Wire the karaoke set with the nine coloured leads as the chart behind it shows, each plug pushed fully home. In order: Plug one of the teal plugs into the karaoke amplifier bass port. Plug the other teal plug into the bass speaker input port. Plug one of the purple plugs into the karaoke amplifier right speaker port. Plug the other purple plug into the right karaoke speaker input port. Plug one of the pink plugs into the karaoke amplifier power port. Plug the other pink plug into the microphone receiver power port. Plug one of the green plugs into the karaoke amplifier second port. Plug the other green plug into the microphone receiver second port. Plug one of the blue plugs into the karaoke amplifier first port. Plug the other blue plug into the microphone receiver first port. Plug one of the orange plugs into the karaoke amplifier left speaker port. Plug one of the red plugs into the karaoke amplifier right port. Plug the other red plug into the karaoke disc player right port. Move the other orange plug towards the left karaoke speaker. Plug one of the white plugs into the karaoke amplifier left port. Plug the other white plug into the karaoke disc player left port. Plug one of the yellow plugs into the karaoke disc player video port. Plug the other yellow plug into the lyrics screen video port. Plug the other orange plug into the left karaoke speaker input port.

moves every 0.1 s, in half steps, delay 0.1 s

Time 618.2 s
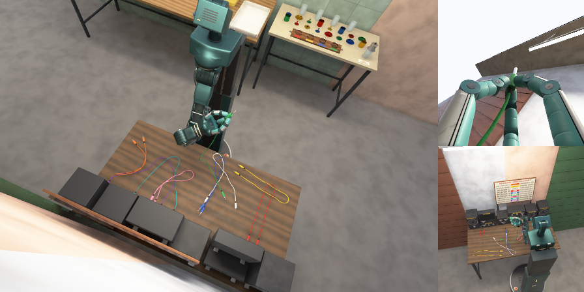C562 R531701392563423494437454437008t500489651i511507652m490506651e498787426

R475574524501506502500t499520488i470487478m527486481
R471572508502526504500t499520488i470487478m527486481
R468572501503536503500t499520488i470487478m527486481
R466570497503538503500t499520488i470487478m527486481
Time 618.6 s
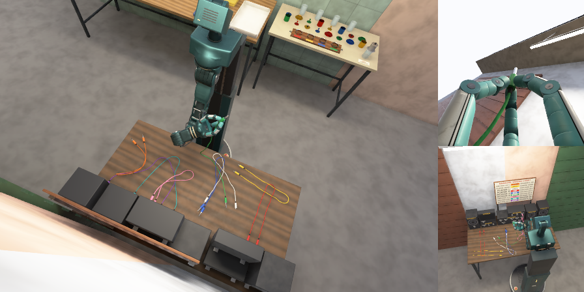C562 R525717395562423484430454446008t500489651i511507652m490506651e500793442

R466570497503536503500t499520488i470487478m527486481
R466570497503536501500t499520488i470487478m527486481
R467570499504538500500t499520488i470487478m527486481
R468570497504538500500t499520488i470487478m527486481
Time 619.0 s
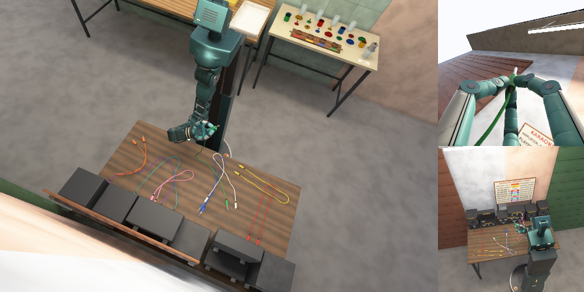C562 R518731394557424468419455463008t500489651i511507652m490506651e504795453

R468570497504538500500t499520488i470487478m527486481
R469570498504536500500i470487478m527486481
R469570498505536498500i470487478m527486481
R468570497505536498500i470487478m527486481
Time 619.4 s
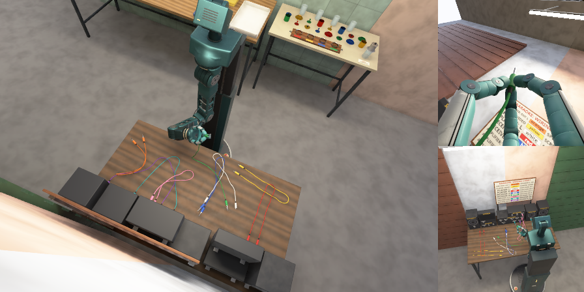C562 R510748393543426449411456489008t500489651i511507652m490506651e515796466

R470566496504534498500i470487478m527486481
R473556492504530500500i470487478m527486481
R474542481513526505500i470487478m527486481
R473530468522524510500i470487478m527486481
